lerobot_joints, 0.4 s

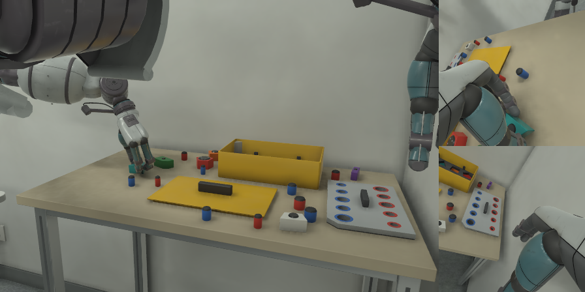R joints 39 147 -41 141 46 -5 83, 444 -464 237, 0 0 -100, 100 0 0, 119, tips 21 -14 152, 30 130 154, 6 130 155. L joints 95 71 -82 115 107 -57 -80, 582 264 24, 23 -2 -97, 32 95 5, 31, tips 19 -9 154, 30 -60 150, 6 -61 148. Torso joints 409. Base. Camera -99 -505 351, 79 56 -25, 58 -81 2
{"right_j1.pos": 39.0, "right_j2.pos": 146.5, "right_j3.pos": -41.4, "right_j4.pos": 141.3, "right_j5.pos": 46.2, "right_j6.pos": -5.0, "right_j7.pos": 82.8, "right_grip.pos": 100, "right_thumb_x.pos": 21.3, "right_thumb_y.pos": -13.6, "right_thumb_z.pos": 151.9, "right_index_x.pos": 29.9, "right_index_y.pos": 129.6, "right_index_z.pos": 153.6, "right_middle_x.pos": 5.7, "right_middle_y.pos": 130.2, "right_middle_z.pos": 154.5, "left_j1.pos": 95.5, "left_j2.pos": 70.6, "left_j3.pos": -82.2, "left_j4.pos": 114.7, "left_j5.pos": 106.9, "left_j6.pos": -57.1, "left_j7.pos": -80.3, "left_grip.pos": 26, "left_thumb_x.pos": 19.5, "left_thumb_y.pos": -9.3, "left_thumb_z.pos": 154.3, "left_index_x.pos": 29.9, "left_index_y.pos": -60.4, "left_index_z.pos": 149.9, "left_middle_x.pos": 5.9, "left_middle_y.pos": -60.6, "left_middle_z.pos": 147.7, "t1.pos": 409.5, "forward.pos": 0.0, "left.pos": 0.0, "turn_left.pos": 0.0}

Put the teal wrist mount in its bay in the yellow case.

{"right_j1.pos": 39.0, "right_j2.pos": 146.5, "right_j3.pos": -41.4, "right_j4.pos": 141.4, "right_j5.pos": 46.2, "right_j6.pos": -5.0, "right_j7.pos": 82.8, "right_grip.pos": 100, "right_thumb_x.pos": 21.2, "right_thumb_y.pos": -13.5, "right_thumb_z.pos": 151.9, "right_index_x.pos": 30.0, "right_index_y.pos": 129.5, "right_index_z.pos": 153.6, "right_middle_x.pos": 5.7, "right_middle_y.pos": 130.2, "right_middle_z.pos": 154.5, "left_j1.pos": 95.9, "left_j2.pos": 70.9, "left_j3.pos": -81.7, "left_j4.pos": 115.1, "left_j5.pos": 107.2, "left_j6.pos": -57.7, "left_j7.pos": -79.9, "left_grip.pos": 13, "left_thumb_x.pos": 19.7, "left_thumb_y.pos": -15.6, "left_thumb_z.pos": 154.5, "left_index_x.pos": 29.6, "left_index_y.pos": -56.2, "left_index_z.pos": 147.8, "left_middle_x.pos": 7.1, "left_middle_y.pos": -56.2, "left_middle_z.pos": 144.1, "t1.pos": 409.4, "forward.pos": 0.1, "left.pos": 0.0, "turn_left.pos": 0.0}
